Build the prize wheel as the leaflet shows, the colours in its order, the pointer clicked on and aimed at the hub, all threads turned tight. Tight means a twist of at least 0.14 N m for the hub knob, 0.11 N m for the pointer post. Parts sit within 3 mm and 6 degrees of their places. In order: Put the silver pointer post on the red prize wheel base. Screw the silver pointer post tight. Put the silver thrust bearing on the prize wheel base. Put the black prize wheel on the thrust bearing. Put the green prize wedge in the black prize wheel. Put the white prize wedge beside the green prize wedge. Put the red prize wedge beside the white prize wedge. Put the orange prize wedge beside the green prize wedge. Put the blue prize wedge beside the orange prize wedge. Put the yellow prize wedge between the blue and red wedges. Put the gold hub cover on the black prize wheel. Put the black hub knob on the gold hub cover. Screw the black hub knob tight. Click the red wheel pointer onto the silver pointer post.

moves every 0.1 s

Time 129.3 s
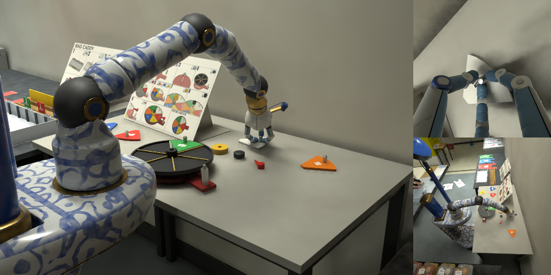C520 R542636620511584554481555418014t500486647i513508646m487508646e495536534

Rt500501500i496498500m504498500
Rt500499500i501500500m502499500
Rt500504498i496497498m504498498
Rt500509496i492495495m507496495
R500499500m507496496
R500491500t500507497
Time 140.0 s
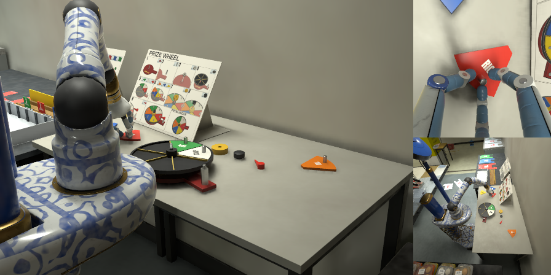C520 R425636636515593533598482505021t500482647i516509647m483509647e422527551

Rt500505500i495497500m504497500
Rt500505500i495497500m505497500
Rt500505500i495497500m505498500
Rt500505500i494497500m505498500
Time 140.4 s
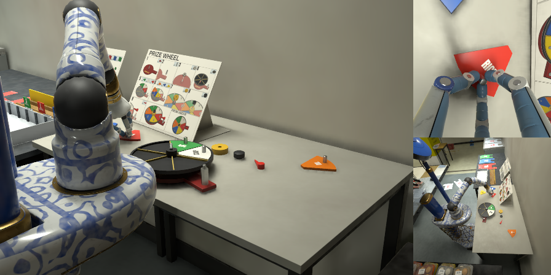C520 R425636636515593533598482505010t500487647i511506648m488507647e422528551

Rt500501500i498499499m501499500
Rt500504498i494497496m505497497
Rt500507496i490494493m510494494
Rt500509495i487493492m512493493
R500495500i488493493
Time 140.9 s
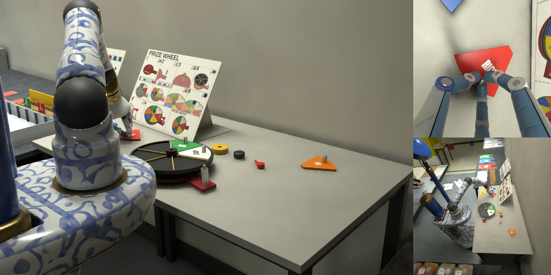C520 R425636636515593533598482505008t500488646i510506647m489506647e422528551

R500486500
R502473497500497501500
R506457493500494501500i489494494
R512450485500492500500
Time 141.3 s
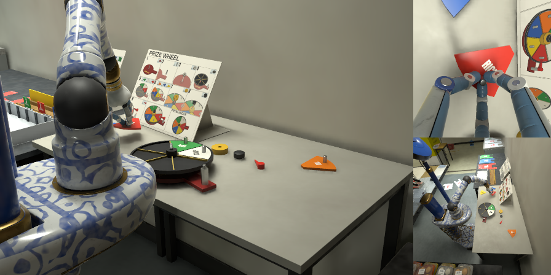C520 R426622634513593534598483511008t500488646i510506647m489506647e425519547

R518451475499490500500
R524458466498488500500
R529466459498487500500
R532474455498486501500
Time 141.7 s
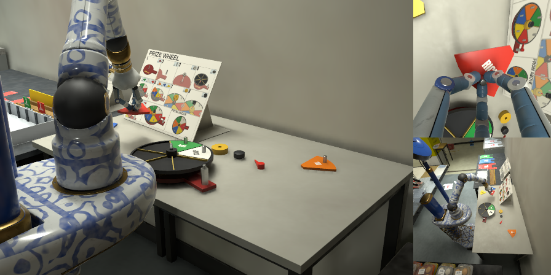C520 R437606618506593535594483529008t500488646i510506647m489506647e437501533

R534481452498486501500
R536488450498486500500
R536492449498485500500
R536495450498484501500
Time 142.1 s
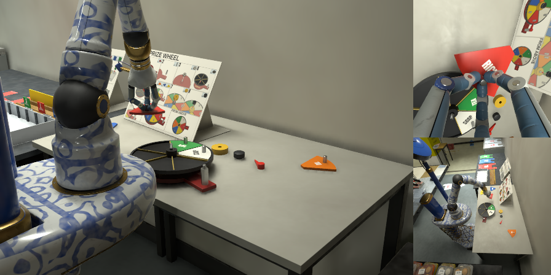C520 R452601598499594535586483549008t500488646i510506647m489506647e450490516

R536498450498484501500
R536500450498484500500e528492462
R536500449498485500500
R537501449498485500500
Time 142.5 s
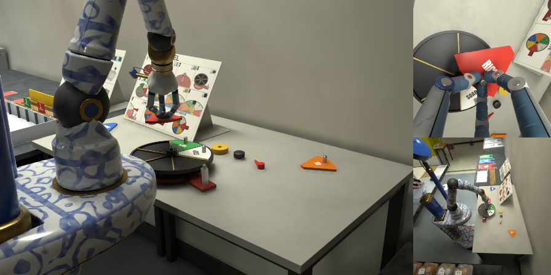C520 R466601579492594532574484565007t500488646i510506647m489506647e462486500

R536503450498485500500
R535508450498486501500
R534514451499487501500i490493494m511493493
R531524456499489500500
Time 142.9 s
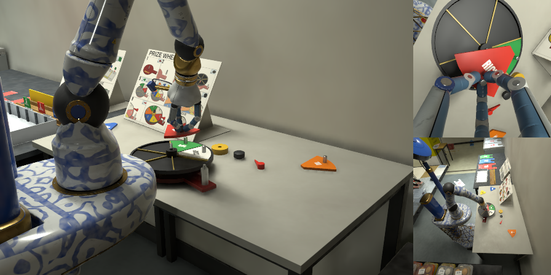C520 R483605556485594529557485580007t500488646i510505647m489506646e470486488

R525534464498490500500
R517536476499492500500
R508529488499495499500
R502517496499497499500
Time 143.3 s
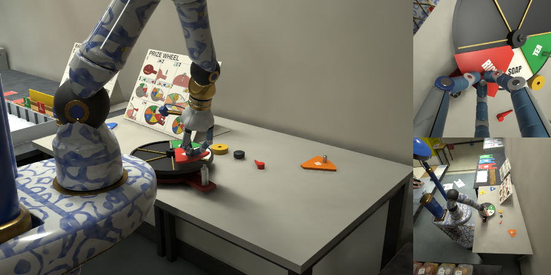C520 R489618547482595526549485586007t500488646i510505646m489506646e483492486

hold
R500501500
hold
hold
